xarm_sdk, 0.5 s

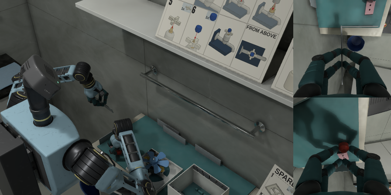R 385 52 40, 11 41 -90, -97 25 0, 21, tips 18 -15 130, 19 23 131, -19 7 130, -19 -6 130. L 447 235 180, 33 -1 -94, -94 1 -33, 0, tips 19 6 131, 19 -8 130, -19 -7 131, -19 7 131. Camera -334 -983 1264, 53 60 -60, 72 -69 -5
right.set_servo_cartesian([385.4, 52.2, 40.0, -179.9, 25.2, -104.6])
right.set_gripper_position(162)
right.move_thumb(18.3, -14.7, 130.5)
right.move_index(18.6, 22.7, 131.0)
right.move_middle(-18.6, 6.6, 130.1)
right.move_ring(-18.6, -6.0, 130.2)
left.set_servo_cartesian([447.4, 234.6, 180.0, -160.6, -0.2, -90.5])
left.set_gripper_position(0)
left.move_thumb(18.5, 5.7, 130.5)
left.move_index(18.6, -7.6, 130.3)
left.move_middle(-18.6, -6.6, 130.7)
left.move_ring(-18.6, 6.5, 130.6)

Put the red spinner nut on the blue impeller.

right.set_servo_cartesian([410.6, -46.2, 101.1, -180.0, 25.3, -110.6])
right.set_gripper_position(47)
right.move_thumb(18.3, -8.2, 128.5)
right.move_index(18.6, 11.0, 128.0)
right.move_middle(-18.6, -1.9, 126.1)
right.move_ring(-18.6, 2.6, 126.2)
left.set_servo_cartesian([447.4, 234.3, 180.2, -160.6, -0.2, -90.5])
left.move_thumb(18.5, -7.5, 124.2)
left.move_index(18.6, 13.9, 118.0)
left.move_middle(-18.6, 15.7, 117.5)
left.move_ring(-18.6, -15.8, 117.4)
